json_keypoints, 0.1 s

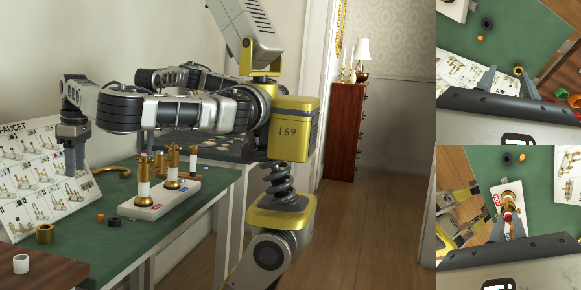R 351 82 197, 0 0 -100, 100 0 0, 18. L 425 312 182, 0 0 -100, -25 97 0, 51. Base. Camera -290 1269 502, 32 -92 -20, -94 -34 6
{"right": {"points": [350.9, 82.5, 316.8, 331.8, 82.4, 196.9, 369.5, 82.5, 196.8]}, "left": {"points": [425.4, 312.5, 301.8, 415.9, 346.8, 181.8, 434.1, 277.7, 181.9]}, "base": [0.0, 0.0, 0.000]}

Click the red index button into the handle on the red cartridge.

{"right": {"points": [350.9, 82.6, 316.8, 320.3, 82.3, 196.9, 381.0, 82.5, 196.8]}, "left": {"points": [425.4, 312.5, 301.5, 415.8, 346.8, 181.5, 434.0, 277.7, 181.6]}, "base": [-0.1, 0.1, 0.000]}
